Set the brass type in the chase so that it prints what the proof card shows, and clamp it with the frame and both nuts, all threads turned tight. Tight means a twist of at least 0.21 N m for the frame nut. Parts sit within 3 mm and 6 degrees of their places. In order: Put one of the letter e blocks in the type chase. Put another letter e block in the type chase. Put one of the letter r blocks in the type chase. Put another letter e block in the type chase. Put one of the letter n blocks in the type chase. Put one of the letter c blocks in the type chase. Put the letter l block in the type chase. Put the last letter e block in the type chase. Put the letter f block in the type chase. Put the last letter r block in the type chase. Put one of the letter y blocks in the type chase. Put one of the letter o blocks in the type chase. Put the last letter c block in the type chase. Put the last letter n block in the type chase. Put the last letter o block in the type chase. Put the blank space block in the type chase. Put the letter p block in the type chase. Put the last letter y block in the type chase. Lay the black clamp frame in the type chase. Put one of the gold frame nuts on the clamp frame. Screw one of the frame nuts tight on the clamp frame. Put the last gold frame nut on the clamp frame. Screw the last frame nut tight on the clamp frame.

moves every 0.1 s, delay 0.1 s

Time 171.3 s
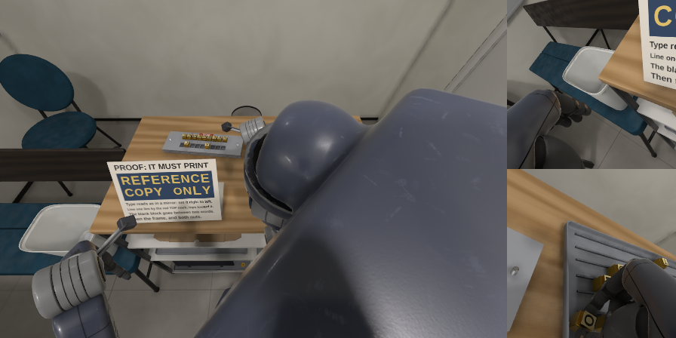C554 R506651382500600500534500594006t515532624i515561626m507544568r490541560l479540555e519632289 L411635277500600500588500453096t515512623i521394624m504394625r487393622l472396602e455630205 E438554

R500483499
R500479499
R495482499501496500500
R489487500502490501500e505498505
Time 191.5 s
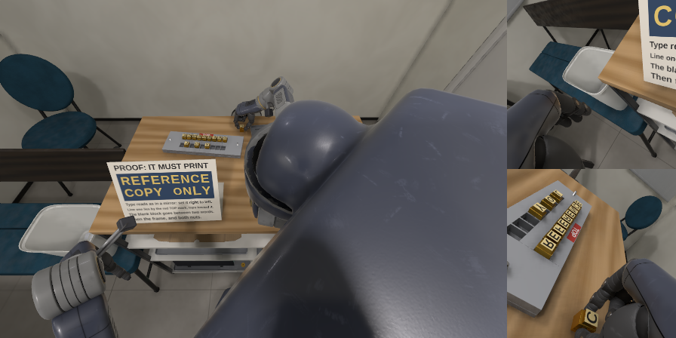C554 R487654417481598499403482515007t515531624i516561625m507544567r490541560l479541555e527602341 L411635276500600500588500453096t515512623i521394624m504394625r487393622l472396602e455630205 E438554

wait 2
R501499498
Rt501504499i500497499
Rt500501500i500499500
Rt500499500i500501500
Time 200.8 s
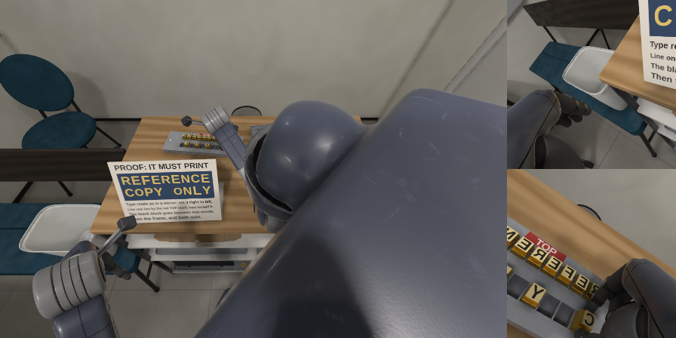C554 R470650387496600495512505599009t515531625i516564625m506544567r490541560l478540554e515628307 L411635277500600500588500453096t515512623i521394624m504394625r487393622l472396602e455630205 E438554

hold
Rt501505498i500496499
hold
hold
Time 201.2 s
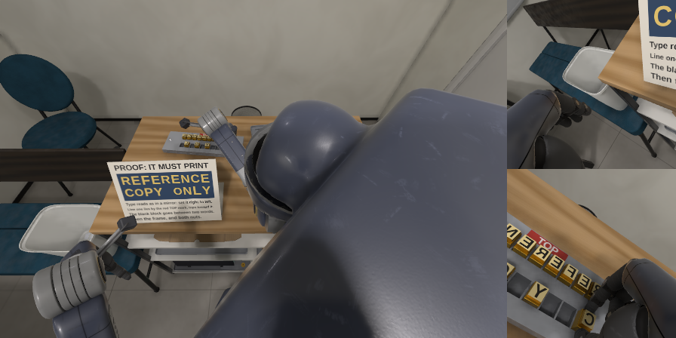C554 R470650387497600496512504599008t515531624i515564625m506544567r490541560l478540554e515628307 L411635277500600500588500453096t515512623i521394624m504394625r487393622l472396602e455630205 E438554

Rt501504499i500497499
Rt500501500i500499500
Rt500499500i500501500
Rt500498500i500502500
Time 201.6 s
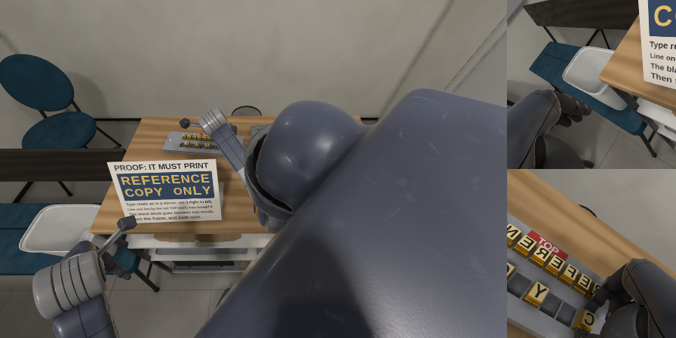C554 R470650387497600496512504599010t515530624i515564625m506544567r490541560l478540554e515628307 L411635277500600500588500453096t515512623i521394624m504394625r487393622l472396602e455630205 E438554

R500500499t500497500i500504500
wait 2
Ri500503500
R501499499
R501495499i500503501
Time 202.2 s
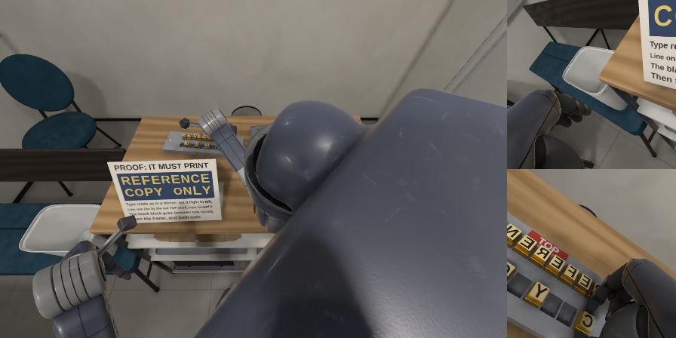C554 R470650387497600496512505599014t515527624i516567625m506544567r490541560l478540554e515628307 L411635277500600500588500453096t515512623i521394624m504394625r487393622l472396602e455630205 E438554

R500489499
R500482499t500499500i500499500m500500503r500500502l500500502
R501479498500499500500m500500505l501499503
R504483500500495500500m500500505l501498503
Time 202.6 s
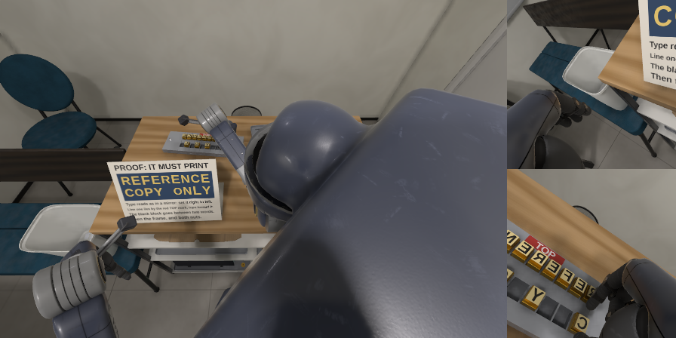C554 R470646387497600496512504599015t515527624i515570626m506544568r490541560l478540555e515627309 L411635277500600500588500453096t515512623i521394624m504394625r487393622l472396602e455630205 E438554

R508489502500491500500t500499500m500499503r500500502l501499503
R514492503500487500500m500500502r500500502e510500500
R519493504501483500500m500500502r500500502e513500498
R522494506501478500500r500500502l500500501
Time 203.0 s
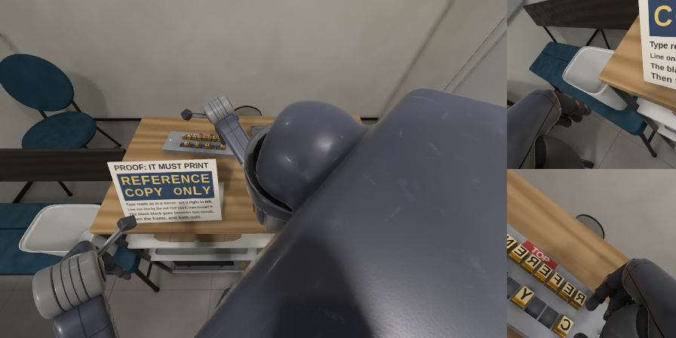C554 R474640389498600496495504600015t515526624i516568625m507543573r490541564l479539559e518627310 L411635277500600500588500453096t515512623i521394624m504394625r487393622l472396602e455630205 E438554

R525496506501474500500
R526497507501472500500r500499501
R526498507501471500500r500499501
R527499507501471500500
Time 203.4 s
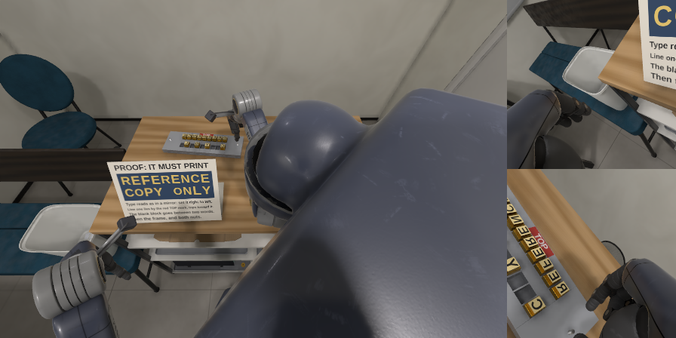C554 R485639392500600496457503590015t515526624i516568625m507543574r490541565l479539559e524626311 L411635277500600500588500453096t515512623i521394624m504394625r487393622l472396602e455630205 E438554

R527499507501471500500
R526500507501470500500
R526501507501470500500
R526502507501471501500
